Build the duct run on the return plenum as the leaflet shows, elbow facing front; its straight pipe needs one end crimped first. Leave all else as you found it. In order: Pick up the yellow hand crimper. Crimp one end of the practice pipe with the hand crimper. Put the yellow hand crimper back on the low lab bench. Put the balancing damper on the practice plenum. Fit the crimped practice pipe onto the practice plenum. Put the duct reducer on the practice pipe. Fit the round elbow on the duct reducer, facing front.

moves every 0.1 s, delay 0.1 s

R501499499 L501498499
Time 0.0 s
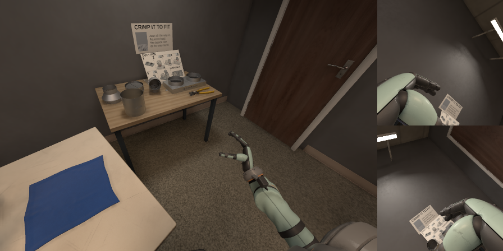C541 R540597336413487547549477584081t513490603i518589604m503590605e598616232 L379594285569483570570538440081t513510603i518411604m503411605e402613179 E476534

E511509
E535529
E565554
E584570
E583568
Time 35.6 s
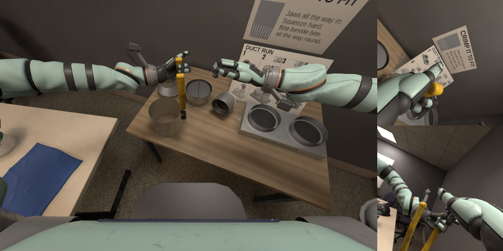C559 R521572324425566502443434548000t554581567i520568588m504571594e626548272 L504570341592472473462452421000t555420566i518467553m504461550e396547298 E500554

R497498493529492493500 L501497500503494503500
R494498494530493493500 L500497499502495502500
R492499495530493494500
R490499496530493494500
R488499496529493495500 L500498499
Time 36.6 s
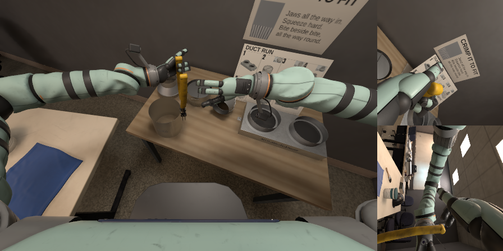C559 R511572322432547556427450454000t554581567i520568588m504571594e622559277 L504569343595476480471455416000t555420566i518467553m504461550e393556295 E500554

R480501499530494496500
R485500499523495497500
R493499499511498498500
hold
R500498498500500500500
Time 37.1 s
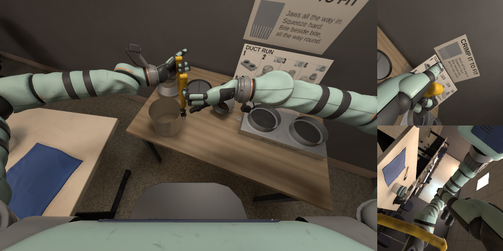C559 R503572323429523566430481431000t554581567i520568588m504571594e617564283 L504569342595476480471455416000t555420566i518467553m504461550e394556295 E500554

hold
hold
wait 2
L501497497
hold
hold
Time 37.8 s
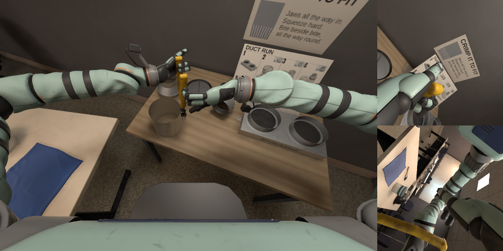C559 R503572323429524566430481431000t554581567i520568588m504571594e617564283 L504569342595476480471455416000t555420566i518467553m504461550e394557295 E500554

hold
R486503508500503499500
R473508518499505498500
R471510523
R476509524
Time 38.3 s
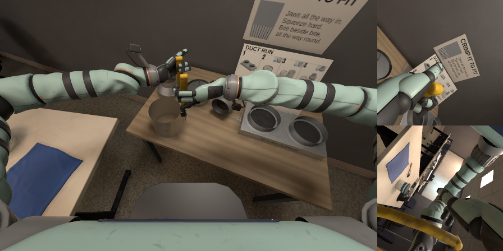C559 R496575328432525569427481434000t554581567i520568588m504571594e612561289 L504569342595476480471455416000t555420566i518467553m504461550e393557295 E500554

R486506520
R496503514
R501501506
R501499501500501500500
Rt501499500
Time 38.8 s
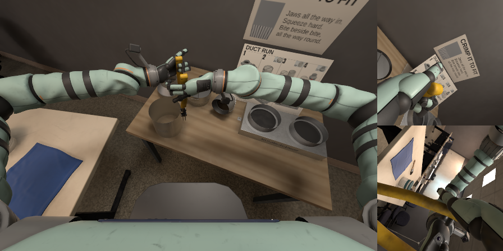C559 R491578337432526569427481435000t554581567i520568588m504571594e605565295 L504569342595477480471455415000t555420566i518467553m504461550e393557295 E500554

Rt500499500i499488493m500487492
Ri499480484m500478482
Ri499482482m500479480
Ri500498498m500497498
Ri500498498m500498497
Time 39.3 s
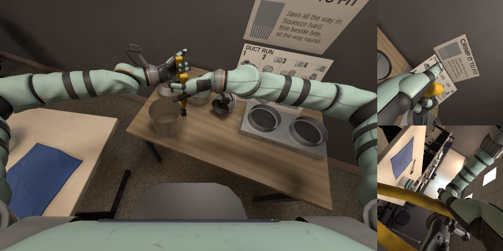C559 R491578337432526569426481435000t554580567i518549572m505549576e605565295 L504569342595476480471455415000t555420566i518467553m504461550e394557295 E500554

Ri500498497m500498496
Ri500497496m500496495
Ri501497495m499496494
R499499499i501498496m499497495
R497499499i502498495m498497494
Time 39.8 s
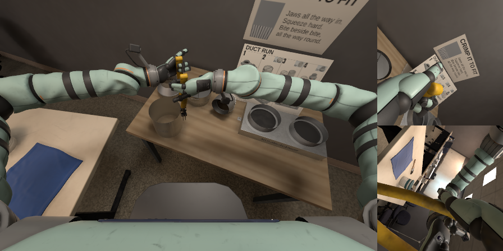C559 R491578337432526569426481435000t554580567i519546569m504547572e605565295 L504569342595476480471455415000t555420566i518467553m504461550e394557295 E500554

R496499499i502498495m498498494
R495499499i501498495m499498494
R496498498i500499495m499498494
R497498498i500499495m500499494 Lm501498495
R498498498i500499495m500499495
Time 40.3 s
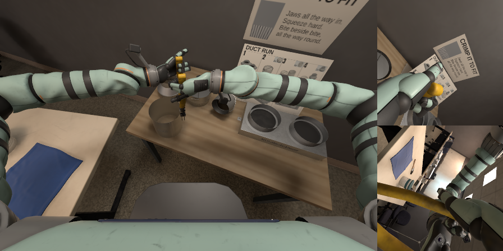C559 R489578337432526569426481435000t554580567i520541561m503544563e604564296 L504569342595477479471456415000t555420566i518468553m504461550e394556295 E500554

Ri500500495m500500495
Ri500500495m500500495
Ri499500495m501500495
Rm501500495
Ri500500495
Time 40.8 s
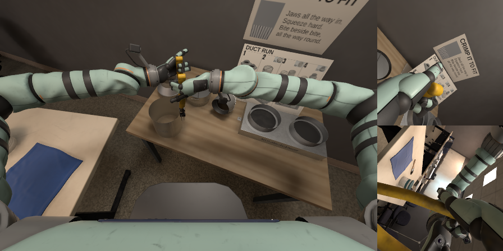C559 R489578336432526569426481435000t555580566i519540558m504543556e603564296 L504569342595477479471455415000t555420566i518468553m504461549e394556295 E500554

Ri500500495m500501495
R496499499500498500500 L496498498500500500500
R490500499500495500500i500500495m500501495 L487499497500502499500
R486500499501492500500 L479499498499504498500
R485500499501491500500i500500495 L477499498499504497500
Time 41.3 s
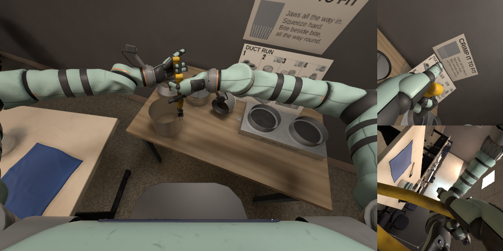C559 R486578336429526565430482431000t555580566i519539557m504542554e601565298 L501569342594475477468456416000t555420566i518468553m504461550e393552295 E500554

R485501499500492501500m500501495 L478499496500504498500
R486501499500492501500i500500495 L478500495500505498500
R487500499500491500500 L479500495500505498500
R487500500500491500500 L479499496500505498500
R490500500500493501500i500501495 L484499496499504499500
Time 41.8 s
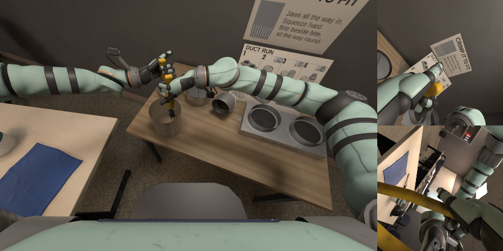C559 R477579336420527553442482421000t555580566i519538556m504542553e592570301 L490570340590471469459460418000t555420567i518468552m504461551e390544292 E500554

L492499497
hold
R503498499
Ri501501495
R504502500501499500500 L499501497500500500500
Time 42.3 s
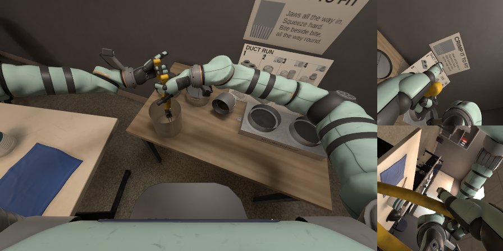C559 R474580335418527550445482419000t555580566i518537555m504542553e588572303 L486570340589470467457460419000t555420567i518468552m504460551e389543291 E500554

R505509501502499499500 L499507497501500498500
R506515501 L499514497501500498500
R505519500 L499518497
R504520500 L499519497
R503519500 L499518497
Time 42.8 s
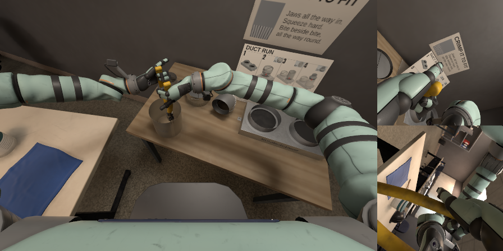C559 R475587336418528550445484418000t555579566i519537555m504542553e588575301 L486577340589468466456463418000t555420567i518468552m504460552e389549292 E500554

R503514500 L499513497
L499505498
hold
R503499500
hold
R503500500 L499499498
R503502500 L499501498
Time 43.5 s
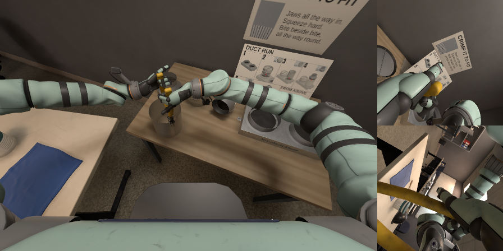C559 R475592336418528550445484418000t555579566i519537555m504542553e588579300 L486582340589468466456463418000t555420567i518468552m504460552e390553292 E500554

R503503500 L499502498
R503503501 L499502498
R503503501 L499502498
R502503500 L499502498
R502503500 L499502498
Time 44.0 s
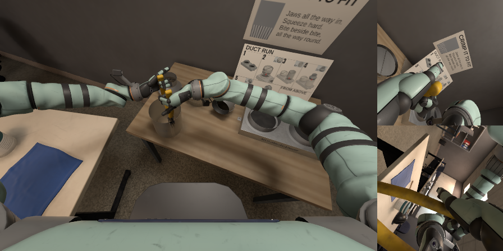C559 R475594336418528550445484418000t555579566i519537555m504542553e587580299 L486585340589468466456463418000t555420567i518468552m504460552e391554293 E500554

R503503500 L499502498
R503503500 L499502498
R503503500 L499502497
R501498499500500500500 L501498499500500500500
R501498501i500501495 L500498499499500500500
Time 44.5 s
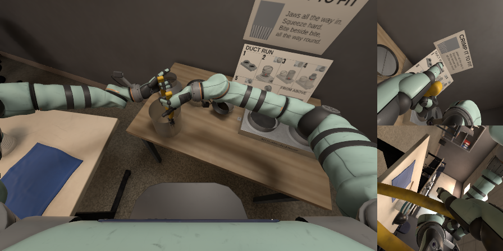C559 R475596336418528550445484418000t555579566i519537555m504542553e587581300 L486586340589469466456464418000t555420567i518468552m504460552e391555293 E500554

hold
Ri500501495m500501495
hold
hold
R504498504 L499498495499500502500
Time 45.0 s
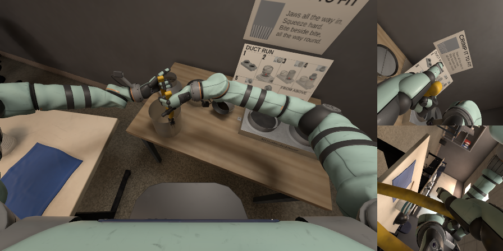C559 R475596336418529550444484418000t555579566i519537555m504541553e587580299 L487586340588468466455464418000t555420567i518468552m504460551e391555293 E500554

R505498508499498501500 L499497493500500503500
R503498509497498500500 L500497491502500503500
R501499509497500499500 L502497490503500503500
R499499510498500500500 L503497488
R499499510 L503497487
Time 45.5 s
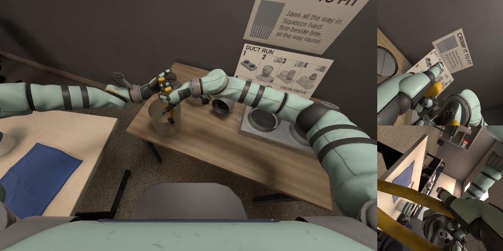C559 R475596339418533548445481419000t556579566i519537555m504541553e585579301 L488585337589473465457466417000t555420567i518468553m504460552e390555292 E500554

R500499511 L503498488
R501499511 L503498489498500501500
L504498490
hold
hold
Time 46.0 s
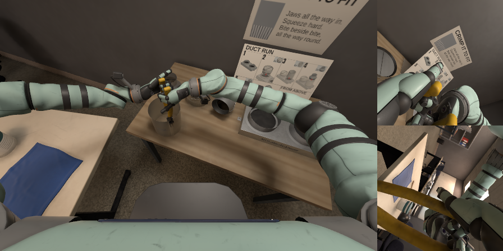C559 R474596339419532549444481419000t556579566i519537555m504541552e584579301 L488585336589475462455467417000t555420567i518467553m504459552e390554292 E500554

hold
R498499509500506500500 L499498488496505499500
R495499507500514500500 L494498484496513500500
R494499507500516501500 L492498484496516500500
R495499507500516501500 L491498485496515500500
R498499506500509501500 L494498490496509500500
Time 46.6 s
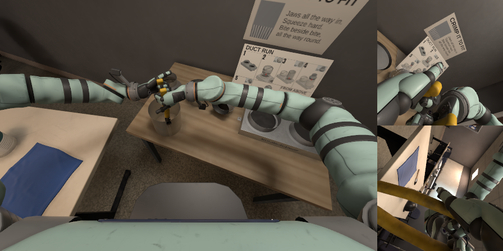C559 R472596339429532563430481431000t556579566i519537555m504541552e586576302 L485585333580475446440467427000t555420567i518467553m504459552e393550295 E500554

R501498503 L497498496
R504498497503499502500 L497499503493498501500
R505497492505497503500 L497498508491496500500
R509493491505489502500 L500494509493489500500
R512490496503483502500 L504490507495482501500
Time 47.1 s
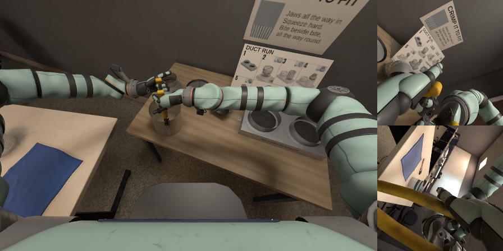C559 R472595338436530571424483438000t556579566i519537555m504541553e587570304 L483585334575470440433465434000t555420567i518468553m504460552e396551297 E500554

R513496502500480501500 L507496503498480501500
R511505507498481500500 L508504499501481502500
R504505513497488500500 L509504491502488503500
R497502516497495500500 L508500483501495503500
R497499512 L504498486500498502500
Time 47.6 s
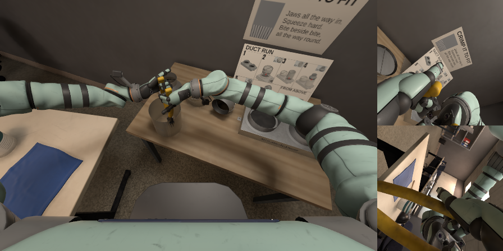C559 R475595339418531549445482419000t556579566i519537555m504541553e585581300 L487585337589472463455465418000t555420567i518468553m504460552e390554292 E500554

R500499509500500501500 L503499489t499499500
Lt497498500
hold
hold
R501498509500500501500 L502499491496500499500
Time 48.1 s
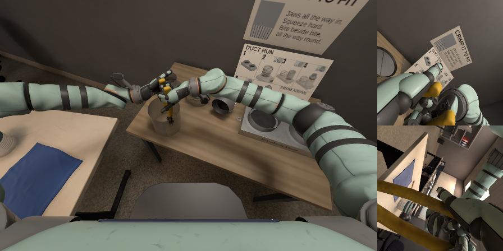C559 R474596340419533549444481419000t556580566i519537554m504541552e584580301 L488585335589475462455467417000t553419567i518468553m504460552e390554292 E500554

R500498508500502501500 L500499490496502499500
R499498508500503502500t498501501 L500499489495502500500t501501500
R500498507500503501500 L500499489495502500500t502501500
R501498505 L500499492
R503498503501499501500 L499499496
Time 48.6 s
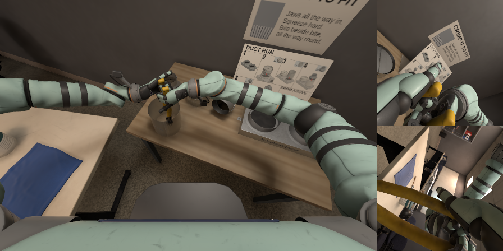C559 R473596340422533554439481423000t557579566i519537554m504541552e585580301 L487585334586475456450467420000t553419567i518468553m504460552e391552293 E500554

R506498497503498502500 L497499503494498498500
R509497491505498503500 L494499509491497498500
R509493492504496503500 L495494508492495499500
R508490497502494503500 L499490504495494499500
R505496502500494501500 L502496499498494500500
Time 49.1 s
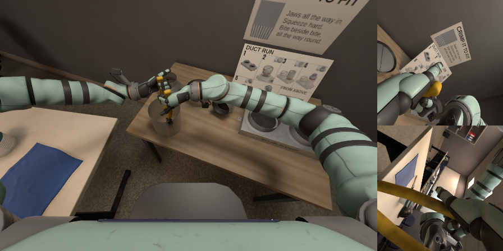C559 R475594337421528555440484422000t557579566i519537555m504541553e588581299 L485585338586470459450463422000t554419567i518468553m504460552e392552293 E500554

R502505506498494500500 L503504495500494502500
R498505512496496499500 L505504488502496502500
R496502516496499499500 L507500482502498502500
R498500512 L505499485
hold
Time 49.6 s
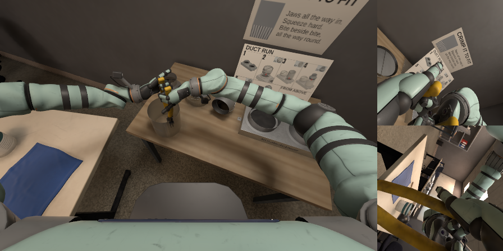C559 R474596339418533547445481418000t557579566i519537554m504541552e584580301 L487585336589474464456466417000t554419567i518467553m504460551e390554292 E500554

L506499488497498500500m500499493
hold
hold
R502499505501498501500 L502499499494491499500
R505499498503498502500t497501501 L500500508493486498500
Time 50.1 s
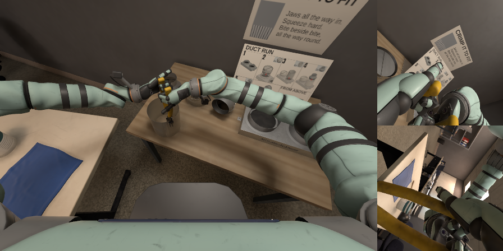C559 R474595339419532549444482419000t557579566i519537554m504541552e585581300 L487585336589475461455467417000t554419566i518467553m504459552e390553292 E500554

R505499496i500501498m500500498 L498500507494488499500
Ri500503503m501500505
R502498499i500505507m501500509
Rm500503510
Rt497502500i500505504m500503510 L501498498
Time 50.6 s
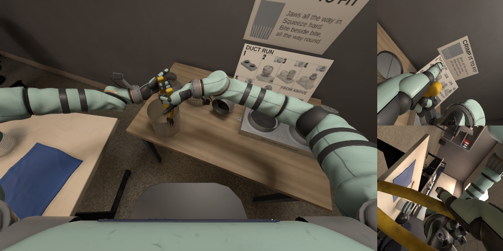C559 R476595338418530549445483418000t556579567i518539559m504541557e586581299 L487586339593473474465463414000t554419566i518468552m504461551e388557290 E500554

R501499499500499501500m500503507
R501502500t498501501i501503501m500502505
R501504500m500501502
R501503499t500499501i500500499m500500499
Ri500499498m500499497
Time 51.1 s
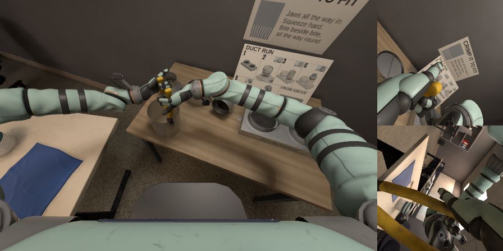C559 R476597338418529549445482418000t553582567i519544563m504544568e586583299 L487586339593472475465463414000t554419566i518468552m504461551e388557289 E500554

Ri500499497m500499496
Rt502499500i500499496m500499495
Ri500499496m500499495
Ri500499495m500499495
Rm500499495
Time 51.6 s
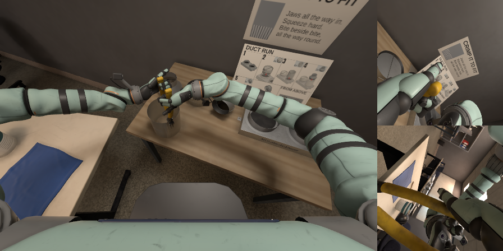C559 R476597338418529549445482418000t554581567i519543561m504543563e586583299 L487586339593472475465463414000t554419566i518468552m504461551e388557290 E500554

Ri500500495m500500495
R501499500i500500495m500500495
Ri500500495m500500495
Rm500501495 L501497497499501500500
R502498500501504499500i500500495 L502496495500504499500
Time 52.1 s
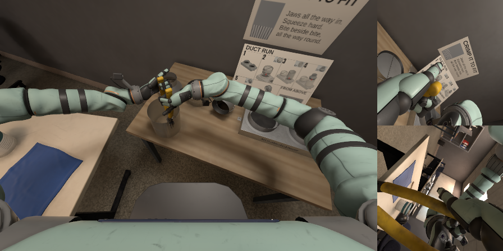C559 R476597338418529549445483418000t555581567i519541559m504543556e586583299 L487586339593472475465463414000t554419566i518468552m504461551e388557290 E500554

R501497501502508497500m500501495 L503495492502507498500
R499497507500506498500 L506495487503506499500
R496498512498502499500i501500495 L508496483502502501500
R497498511m500501495 L506496485
Ri500500495
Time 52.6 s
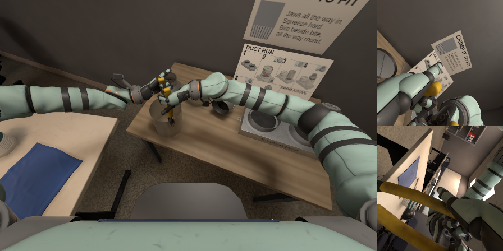C559 R475597339423533554439484422000t556580566i519541557m504543554e586579300 L488585336590473466458468415000t554419566i518468552m504460551e389556291 E500554

Ri500500495 L507497489
R498499511m500501495 L508497489497498499500
L508497489
hold
Ri500500495 L507497489
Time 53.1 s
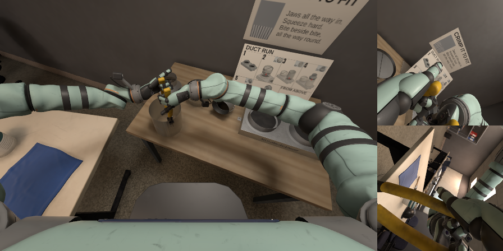C559 R475597339423532556438485423000t556580566i519540557m504542553e587579300 L488585336589475463456469416000t554419566i518467552m504460551e390555291 E500554

R497499511498502500500 L505497488497500499500
R495499509498508499500m500501495 L502497486496505499500
R494499509498512499500 L499497485496509498500
R493499509498513500500 L497497485496511499500
R492498509499514500500 L497497485497512499500
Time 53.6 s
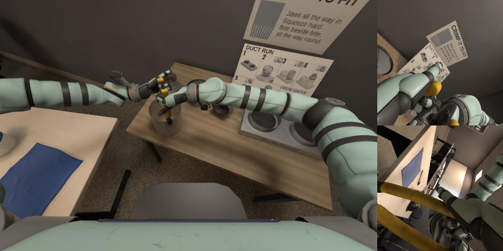C559 R474597339430532564429485431000t556580566i519539556m504542553e588575302 L486585334584474453447469421000t554419566i518467552m504460551e391552293 E500554

R493498509499514501500 L496497485497512499500
R495498508498510501500 L497496487496508500500
R498497505 L500497491496502500500
R501497502500500501500 L502497496495499500500
R503497496503499502500 L501497503492497500500
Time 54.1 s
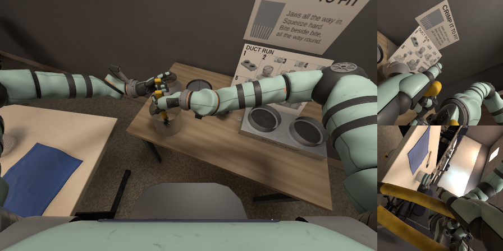C559 R472597339446532578416486448000t556580566i519539556m504542552e582557308 L483585332572474436431469435000t554419566i518467552m504460551e396551297 E500554

R505494492503493503500 L502495508492492500500
R507489492502484503500 L505490509494484500500
R511492499501479501500i501501495m500502495 L509492506497478500500
R516503506500479498500 L511501503500476501500
R512507511498483499500e489552479 L511505496502481502500
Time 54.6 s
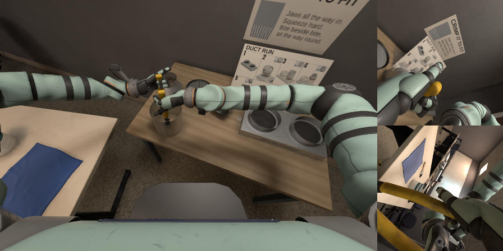C559 R473594336432529567428487432000t556580566i519538556m504541552e589572302 L485583337582468453444465425000t554419566i518468552m504461551e393551295 E500554

R500503514496491501500i500501495m500502495 L509502486502491503500
R495500513497497501500 L506499484501497502500
R497500512
L507498488
R498500512499500501500
